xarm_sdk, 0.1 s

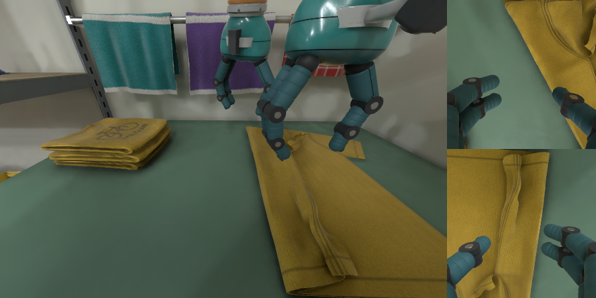R 384 -57 976, 0 -1 -100, -26 96 -1, 59, tips 0 -44 146, 12 33 147, -12 30 146. L 539 36 984, 23 1 -97, -40 -91 -11, 59, tips 0 44 146, 12 -33 147, -12 -31 147. Base. Head 10 30. Camera 197 16 1064, 85 15 -50, 17 -98 0
right.set_servo_cartesian([383.8, -57.2, 976.1, -179.6, -0.2, -164.7])
right.set_gripper_position(396)
right.move_thumb(0.0, -44.1, 145.6)
right.move_index(11.5, 33.0, 146.8)
right.move_middle(-11.5, 30.4, 146.5)
left.set_servo_cartesian([539.0, 36.3, 984.0, -173.8, -12.0, -25.3])
left.set_gripper_position(397)
left.move_thumb(0.0, 44.2, 145.7)
left.move_index(11.5, -32.8, 146.7)
left.move_middle(-11.5, -30.7, 146.5)
base.move(0.0, 0.0, 0.0)
head.move(10.1, 30.0)

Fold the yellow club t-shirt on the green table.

right.set_servo_cartesian([414.8, -66.0, 978.1, -179.6, -0.2, -158.7])
right.set_gripper_position(274)
right.move_thumb(0.0, -33.1, 145.6)
right.move_index(11.5, 21.0, 146.8)
right.move_middle(-11.5, 25.4, 146.5)
left.set_servo_cartesian([513.3, 57.1, 985.9, -175.1, -8.6, -28.5])
left.set_gripper_position(274)
left.move_thumb(0.0, 33.2, 145.7)
left.move_index(11.5, -20.8, 146.7)
left.move_middle(-11.5, -24.7, 146.5)
base.move(0.1, -0.2, 0.0)
